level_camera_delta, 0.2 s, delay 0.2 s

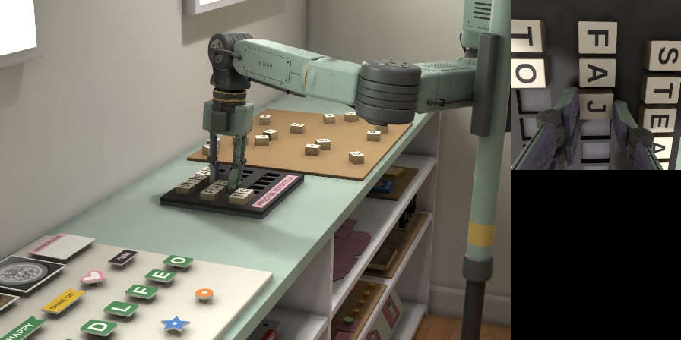R -59 510 1564, -7 100 -4, -93 -5 37, 29. Base. Camera 547, 0 30 95, 100 0 0

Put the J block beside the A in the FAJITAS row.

R500501500500500500510 B500500500
